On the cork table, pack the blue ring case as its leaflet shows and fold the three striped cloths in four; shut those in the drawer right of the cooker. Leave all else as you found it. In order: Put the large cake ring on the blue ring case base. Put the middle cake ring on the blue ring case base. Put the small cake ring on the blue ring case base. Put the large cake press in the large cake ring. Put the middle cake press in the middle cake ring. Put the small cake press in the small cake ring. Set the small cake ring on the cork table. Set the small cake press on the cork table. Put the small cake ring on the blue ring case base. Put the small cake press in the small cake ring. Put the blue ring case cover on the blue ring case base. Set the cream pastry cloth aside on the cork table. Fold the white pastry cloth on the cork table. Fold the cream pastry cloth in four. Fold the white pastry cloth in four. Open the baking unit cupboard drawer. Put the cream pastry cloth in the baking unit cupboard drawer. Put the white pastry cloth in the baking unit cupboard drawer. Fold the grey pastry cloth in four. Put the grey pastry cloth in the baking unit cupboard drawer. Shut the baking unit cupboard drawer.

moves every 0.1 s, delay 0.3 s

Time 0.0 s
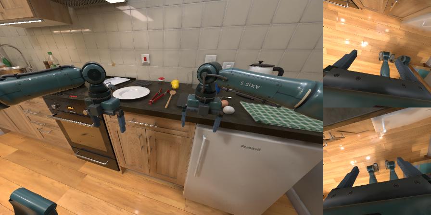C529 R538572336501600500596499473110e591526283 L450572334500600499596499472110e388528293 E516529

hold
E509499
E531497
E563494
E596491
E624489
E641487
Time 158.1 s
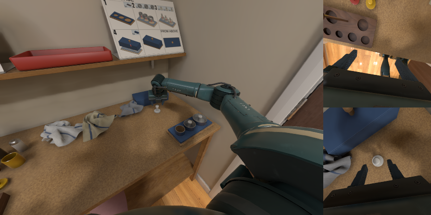C536 R493603402495591542599500511057e560552337 L387569262501600500585499552110e375525188 E468536

hold
hold
R500504501
R500508503500500499500
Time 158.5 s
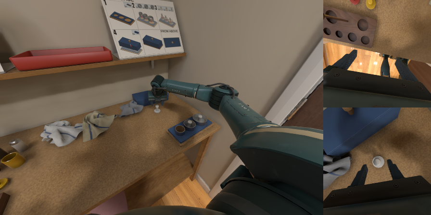C536 R493605402495591542599500511057e559553337 L387569262501600500585499552110e375525188 E468536

R499511504
R499510504
R499510504
R500509504
R500506502
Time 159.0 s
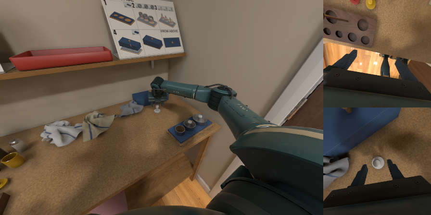C536 R493608404496591542599500511057e557554337 L387569262501600500585499552110e375525188 E468536

hold
hold
R500500500500501500497
R500500500500501500497
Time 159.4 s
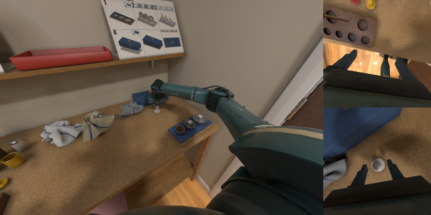C536 R493611405496591542599500511057e556555337 L387569262501600500585499552110e375525188 E468536

R500500500500500500497
hold
R500500500500500500497
hold
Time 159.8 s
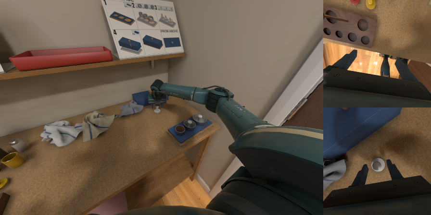C536 R493611405496591542599500511051e556555337 L387569262501600500585499552110e375525188 E468536

R500500500500500500497
hold
R500500500500500500497
hold
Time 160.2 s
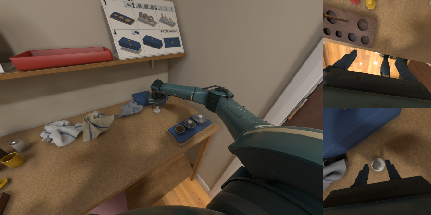C536 R493611405496591542599500511045e556555337 L387569262501600500585499552110e375525188 E468536

R500500500500500500497
hold
R499500500500500500497
hold
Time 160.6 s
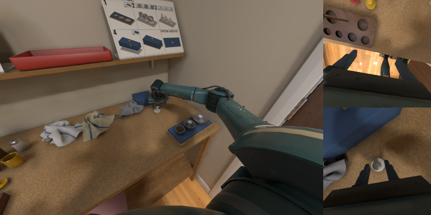C536 R493611405496591542599500511039e556555337 L387569262501600500585499552110e375525188 E468536

R500500500500500500497
hold
R500500500500500500497
R500500500
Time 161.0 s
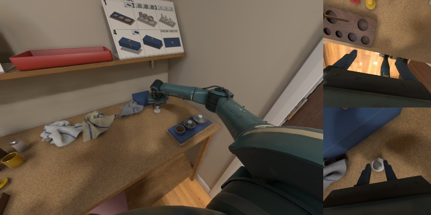C536 R493611405496591542599500511033e556555337 L387569262501600500585499552110e375525188 E468536

R500500500500500500497
hold
R500500500500500500497
hold
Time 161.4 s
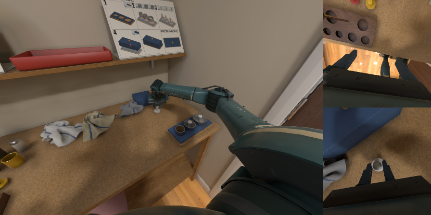C536 R493611405496591542599500511027e556555337 L387569262501600500585499552110e375525188 E468536

R500500500500500500497
hold
R500500500500500500497
R500500500500500500497
R500500500500500500497
R500500500500500500497
R500500500500500500497
R500498500500500500497
R502491497500500500497
R504484494500500500497
R505480492500500500497
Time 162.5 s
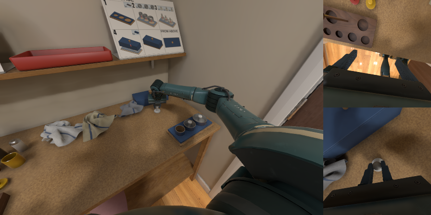C536 R493611405496591542599500511023e556555337 L387569262501600500585499552110e375525188 E468536

R505479493500500500497
R504479493500500500497
R505480492500500500497
R506481490500500500497
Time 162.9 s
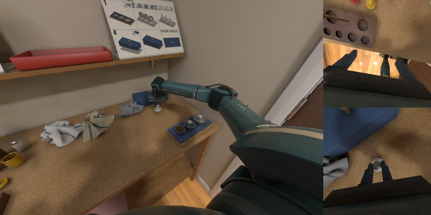C536 R494606403496591542599500511023e559553337 L387569262501600500585499552110e375525188 E468536

R508484487499500500497
R510489482499500500497
R514493478500500500497
R517496474500500500497
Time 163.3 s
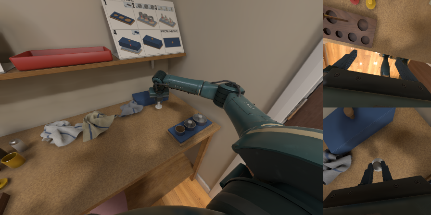C536 R497596398496591542599500511023e565549337 L387569262501600500585499552110e375525188 E468536

R518498471
R519500470
R519500470
R519500470
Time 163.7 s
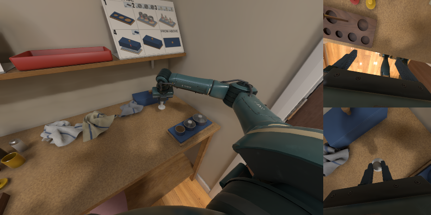C536 R503593388495591542599500511023e576548333 L387569262501600500585499552110e375525188 E468536

R519499470
R519499471
R518499471
R518500470
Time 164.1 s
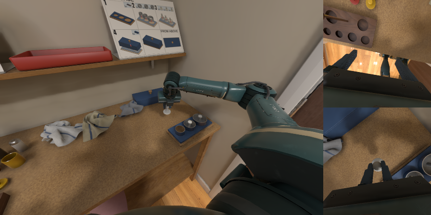C536 R510593377495591542599500511023e584548329 L387569262501600500585499552110e375525188 E468536

R518500471
R517500473
R515501476
R511504482
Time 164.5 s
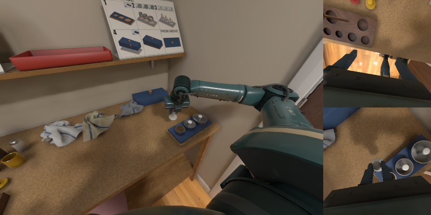C536 R518593364495591542599500511023e594547323 L387569262501600500585499552110e375525188 E468536

R508506488
R505508493
R503508496
R502508497
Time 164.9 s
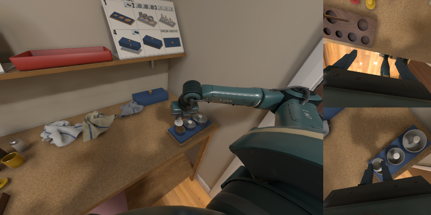C536 R525593354495591542599500511023e602545316 L387569262501600500585499552110e375525188 E468536

R501507498
R501505498
R500503499
hold
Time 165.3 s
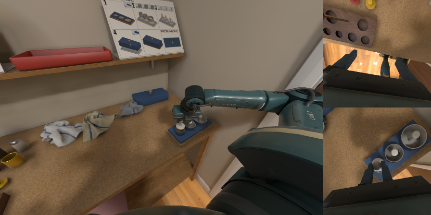C536 R526596352495591542599500511023e603546315 L387569262501600500585499552110e375525188 E468536

R500500500
hold
hold
hold
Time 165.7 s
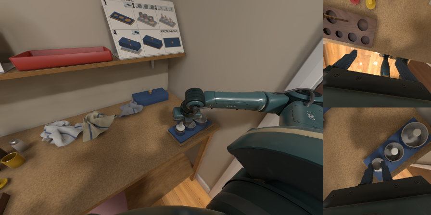C536 R526598352495591542599500511023e603546315 L387569262501600500585499552110e375525188 E468536

R499501500
hold
R499502499500500500497
R500502499500500500497
R500503500500500500497
R500504500
R500505500
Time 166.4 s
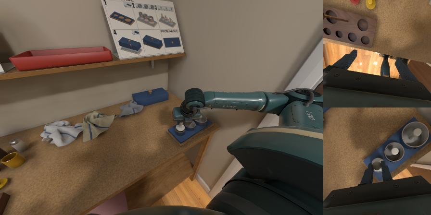C536 R526598351495591542599500511023e603546315 L387569262501600500585499552110e375525188 E468536

R500505500
R500504500
R500504500
R500506500500500500497
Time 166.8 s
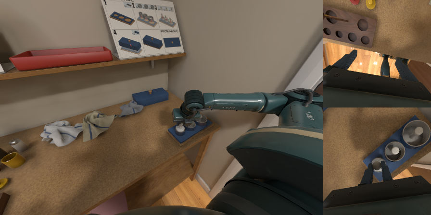C536 R526600351495591542599500511023e603546315 L387569262501600500585499552110e375525188 E468536

R500508500
R500508500
R500508500500500500497
R500508500500500500497
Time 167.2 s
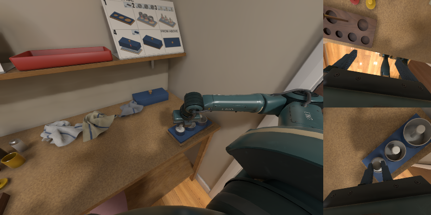C536 R526603351496591542599500511023e603547315 L387569262501600500585499552110e375525188 E468536

R500507500500500500497
R500504500500500500497
R500502500500500500497
R500500500500500500497
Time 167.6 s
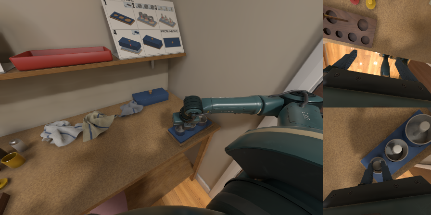C536 R526606351495591542599500511023e602548316 L387569262501600500585499552110e375525188 E468536

R501500500500500500497
R500499500500500500513
R500500500
hold
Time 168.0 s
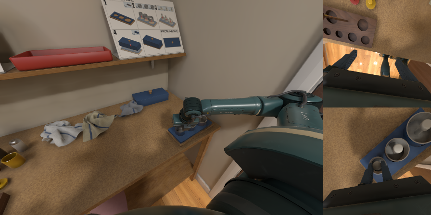C536 R526607351495591542599500511023e603548315 L387569262501600500585499552110e375525188 E468536

hold
hold
hold
hold
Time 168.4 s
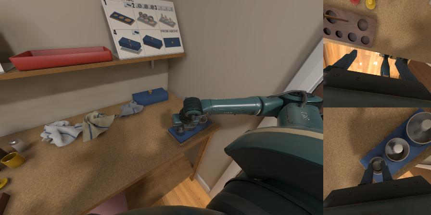C536 R526607351495591542599500511030e602548316 L387569262501600500585499552110e375525188 E468536

hold
R500492500
R500485500
R500482500
R501483500
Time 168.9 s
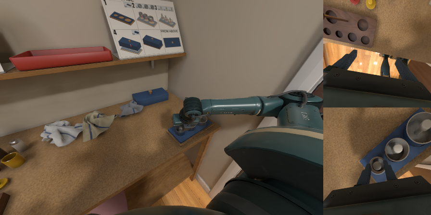C536 R526606351496591542599500511036e603548315 L387569262501600500585499552110e375525188 E468536

R501484500
R500486500
R499490500
R500494500
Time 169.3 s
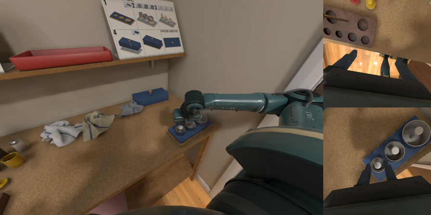C536 R526599351495591542599500511036e603546315 L387569262501600500585499552110e375525188 E468536

hold
hold
hold
R493496511502499500500e494498507
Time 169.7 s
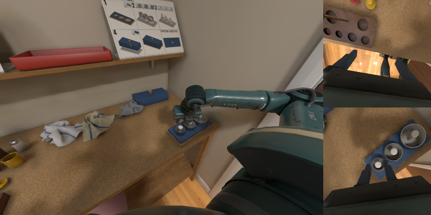C536 R526595351495591542599500511036e603546315 L387569262501600500585499552110e375525188 E468536

R487493522504498500500
R484491527505498500500
R484491526505499501500
R485490526505499501500
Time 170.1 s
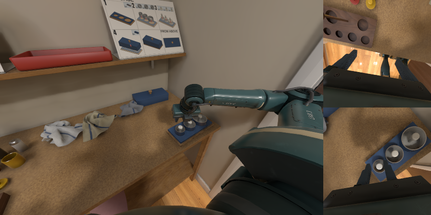C536 R523594356495590544599500512036e601545317 L387569262501600500585499552110e375525188 E468536

R485491526505498501500
R485492527505498501500
R484493527505498501503
R483495528506498501500
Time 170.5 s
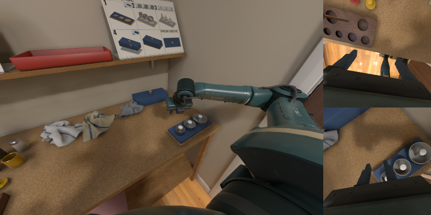C536 R517590367493586550599500514036e595546323 L387570262501600500585499552110e375525188 E468536

R484498529507497501503
R484501530507497502500
R484502530507497502503e489500507
R484503530508497502500e487502507
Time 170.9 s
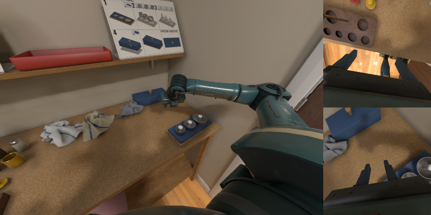C536 R511588378491583556599500517042e590547326 L387570262501600500585499552110e375525188 E468536

R483502530508497502503e486505507
R484503529507497502500e485505507
R484502530507497502503
R484502530507497502500
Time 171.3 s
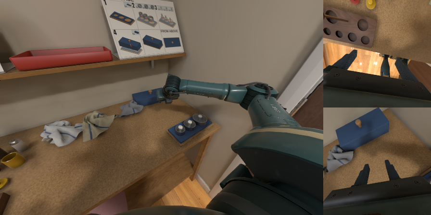C536 R504589391486576564598500522048e584548330 L387569262501600500585499552110e375525188 E468536

R483503530508497502503
R484503529508497502500
R484502529507497502503
R484502530507497502500
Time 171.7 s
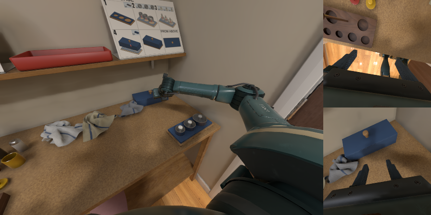C536 R496590405480567571596500527054e575551333 L387570262501600500585499552110e375525188 E468536

R483502530507497502503
R485503528508497502500
R486503525507497502500
R489503522
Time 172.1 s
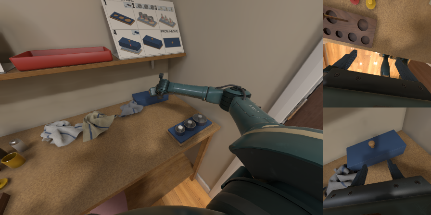C536 R489591418475559577595500531060e567554336 L387570262501600500585499552110e375525188 E468536

R492503519502500501500
R494504515
R495506513
R495505513
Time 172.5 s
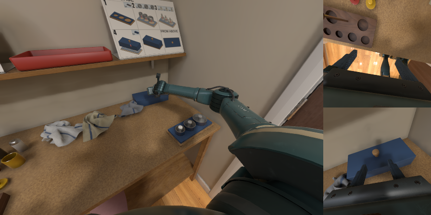C536 R484593427472554580594500533060e560555337 L387570262501600500585499552110e375525188 E468536

R496505513
R496505512
R497504510
R497502507
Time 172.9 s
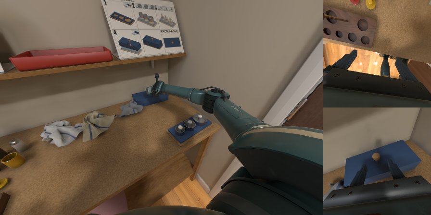C536 R482595433472553580594500533060e553556337 L387570262501600500585499552110e375525188 E468536

R498501504
R500501502
hold
hold
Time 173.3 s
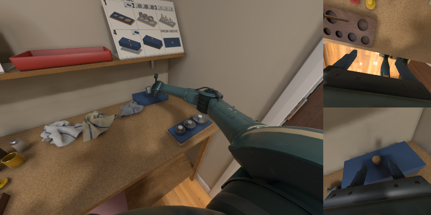C536 R480596436472553580594500533060e547557338 L387570262501600500585499552110e375525188 E468536

hold
R498502503
R497504506
R497505508
R498505508
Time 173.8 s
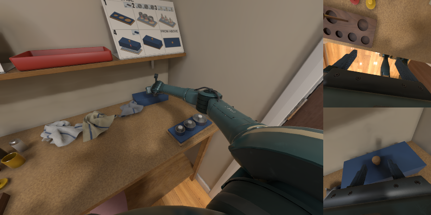C536 R481596437472553580594500533060e546557338 L387570262501600500585499552110e375525188 E468536

R497505508
R497504508
R497504508
R497504509
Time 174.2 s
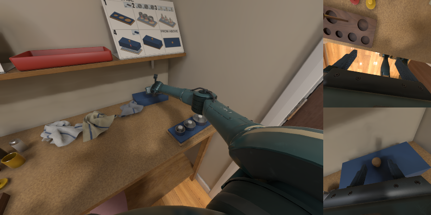C536 R479598440472553580594500533060e541557337 L387570262501600500585499552110e375525188 E468536

R496503509
R497504508
hold
hold
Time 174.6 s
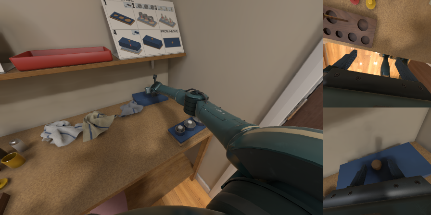C536 R478600444472553580594500533060e529558335 L387570262501600500585499552110e375525188 E468536

hold
R501501500
hold
hold
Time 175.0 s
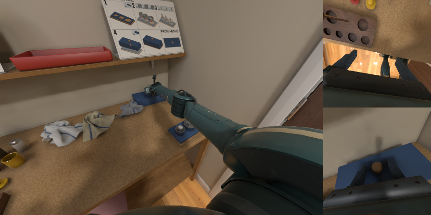C536 R477601445472553580594500533060e522558333 L387570262501600500585499552110e375525188 E468536

R501500501
hold
R500500500
hold
hold
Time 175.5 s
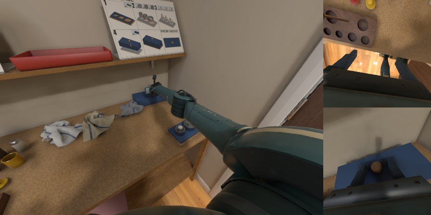C536 R478601445472553580594500533060e521558333 L387570262501600500585499552110e375525188 E468536

R500500500500500500493
hold
R500500500500500500493
R500500500500500500493
R500500500500500500493
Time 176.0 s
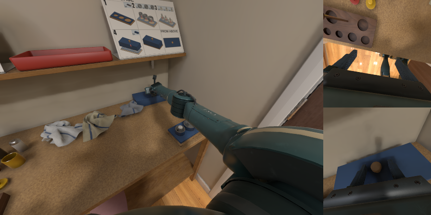C536 R477601445472553580594500533053e521558333 L387570262501600500585499552110e375525188 E468536

R500500500500500500493
R500500500500500500493
R500500500500500500493
R500500500500500500493
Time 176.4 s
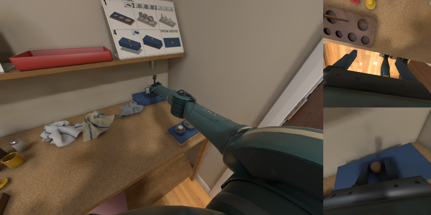C536 R477601445472553580594500533042e521558333 L387570262501600500585499552110e375525188 E468536

R500500500500500500493
R501500500500500500493
hold
hold
